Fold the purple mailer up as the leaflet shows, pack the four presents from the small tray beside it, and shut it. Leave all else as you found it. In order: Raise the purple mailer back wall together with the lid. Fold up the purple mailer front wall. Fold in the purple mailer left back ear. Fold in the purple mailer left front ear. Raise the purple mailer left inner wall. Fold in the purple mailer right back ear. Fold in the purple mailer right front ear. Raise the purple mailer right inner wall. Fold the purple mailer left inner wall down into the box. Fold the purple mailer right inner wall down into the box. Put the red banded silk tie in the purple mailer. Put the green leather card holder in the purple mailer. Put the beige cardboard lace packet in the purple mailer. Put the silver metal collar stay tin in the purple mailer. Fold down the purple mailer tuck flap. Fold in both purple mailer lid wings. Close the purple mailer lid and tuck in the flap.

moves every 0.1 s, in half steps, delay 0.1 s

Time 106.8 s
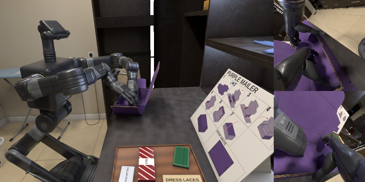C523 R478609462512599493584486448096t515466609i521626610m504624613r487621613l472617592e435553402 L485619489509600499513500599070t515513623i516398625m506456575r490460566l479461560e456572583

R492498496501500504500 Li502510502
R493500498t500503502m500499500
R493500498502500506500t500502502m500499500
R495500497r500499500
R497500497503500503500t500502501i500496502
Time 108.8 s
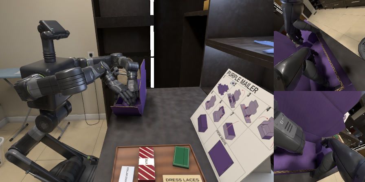C523 R476607462511599494584487448096t515488621i520611621m504610622r488608621l472606601e435553401 L485619489510600499513500599070t515513623i515398625m506456575r490460566l479461560e456572583

hold
Rt500498499
Ri501498501
Rt501498499
Rt501498500i502499501
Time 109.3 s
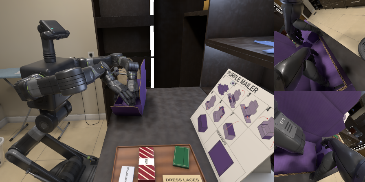C523 R476607462511599494584487448096t514483620i519611621m504610623r488606622l472604602e434553401 L484619489510600499513500599070t515513623i515398625m506456575r490460566l479461560e456572583

hold
Li503510502
Rl500499500
Rr500499500 Li503510503
hold
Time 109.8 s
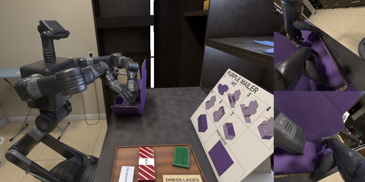C523 R476607462511599494584487448096t515481619i520612621m504610623r488606622l472603603e435553401 L484619489510600499513500599070t515513623i515398624m506456575r490460566l479461560e456572583

hold
hold
hold
Li503510502
hold
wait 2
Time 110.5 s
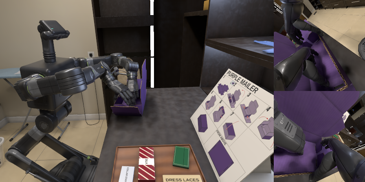C523 R476607462511599494584487448096t515481619i520612621m504610623r488605622l472603602e434553401 L485619489510600499513500599070t515513623i515398625m506456575r490460566l479461560e456572583

Li504510503
hold
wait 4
Li503510502
hold
hold
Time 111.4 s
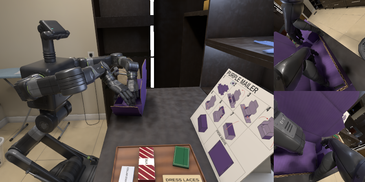C523 R476607462511599494584487448096t515481619i520612621m504610623r488605622l472603602e434553401 L485619489510600499513500599070t515513623i516398625m506456575r490460566l479461560e456572583

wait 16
Li502510502
hold
hold
hold
hold
hold
hold
hold
L499504503
L499482504
R501508497 L500454506i503511503e501466496
L501428508504500501500i501502501e497456499
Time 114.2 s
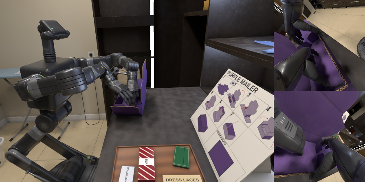C523 R476607462511599494584487448096t515481619i520613621m504611623r488605622l472603602e434553401 L484618489509600501513497599068t515513623i517404626m506456575r490460566l479461560e456571583

Rl500500501 L501408515499502503500i498490498e495458504
Rt500497498i500502498m500505497r500512494l500510493e496496499 L503396522495502504500i498488497e491464511
Rt500501500i500496501m500499500r500500499l500500501 L504402539493502504500i498490497e485470524
Rt500498499i500501499m500505498r500509495l500508494 L506410557489502504500
L507432578484502501500
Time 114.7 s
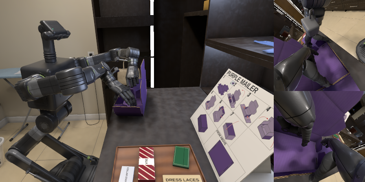C523 R477608462510599494584488448096t515480619i521615619m504613621r488611619l472609599e434552401 L485596494507600499514500599071t515513623i516396624m506456575r490460566l479461560e454562585

Rt500501501i501495503m500498502r500495503l500496503 L505448593481500500500
Rt500499499i501499500m501501499r500503499l500504497 L505462604480500498500
Rt500502501i501495502m501496501r500497502l500501500 L505470599480500498500e450518571
Ri500494503m500497501r500495502l500497502 L502482565
Rt500499499i500499500m500502498r500503498l500503497 L499492521496500499500
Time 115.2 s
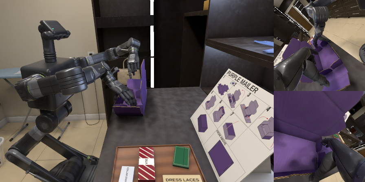C523 R476608462510599494584488448096t515479618i521616619m504614621r488613618l472610598e434552401 L487584517508598483515516598072t515513623i515395624m506456575r490460566l479461560e443565603

Rt501502501i500494503m500498501r500494502l500495504 L499498496
hold
Rt500501500i501498501m500500501r500502499l499504497
Rt500501500i500495502m500498501r500498501l499500500
hold
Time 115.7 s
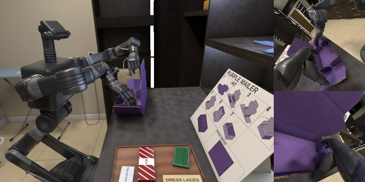C523 R477608462510599494584488448096t515481619i521614620m504611623r488607620l472603603e434552401 L487583520508598481515518597072t515513623i515395624m506456575r490460566l479461560e442565605

Rt500498499i500500499m500504497r500507497l500508494
Rt500501501i500495503m500499501r500498501l501500500 L499498496
Rt500499500i500497502m500501500r500501500l500501499
Rt500499500i501500500m500503499r500505497l500506496
Rt501501501i501495502m500498501r500497501l499498501
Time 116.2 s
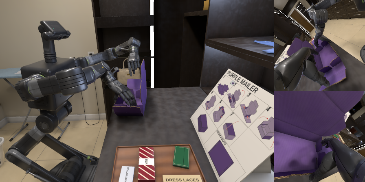C523 R476608462510599494584488448096t515481619i520615620m504612622r488608620l473605602e434552401 L487583519508598481515518597072t515513623i515395624m506456575r490460566l479461560e442565605

hold
Rr500495502l499500500
Rt500501500r500497501l500501500 Li501500500m500500501
Li503499500m499498515
Li506499501m499486536
